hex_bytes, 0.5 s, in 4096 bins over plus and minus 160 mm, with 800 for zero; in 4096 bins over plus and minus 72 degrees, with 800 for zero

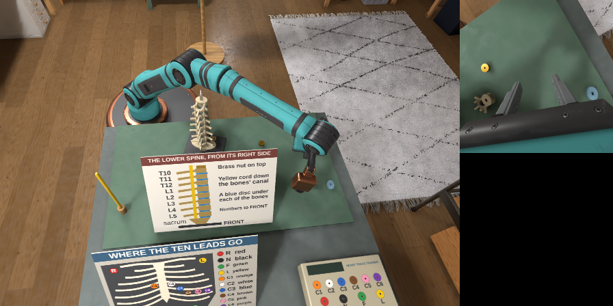R 313 869 566, 7 92 39, 98 1 -18, 56. Base. Camera 989, 3 84 53, 100 -4 0

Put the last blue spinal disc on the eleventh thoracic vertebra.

6A6C098DA5F981EC857ED800800800
